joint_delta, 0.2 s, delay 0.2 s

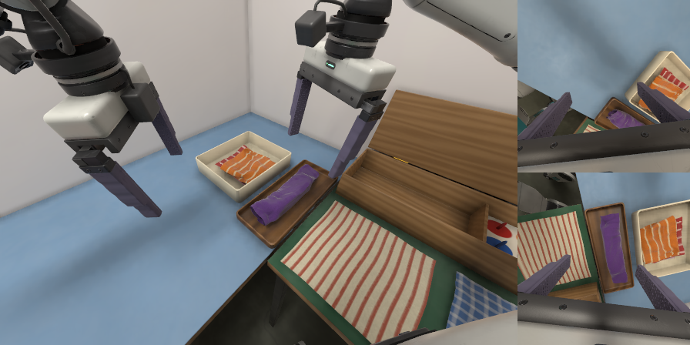R joints 112 48 -81 105 109 -105 -40, 424 -208 224, 9 5 -99, 98 19 10, 128. L joints 109 29 -80 101 -76 99 151, 432 78 208, 13 -8 -99, 96 -24 14, 128. Torso joints 222. Base. Head -15 42. Camera 151 -22 437, 72 -19 -67, -26 -97 0

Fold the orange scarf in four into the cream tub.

done
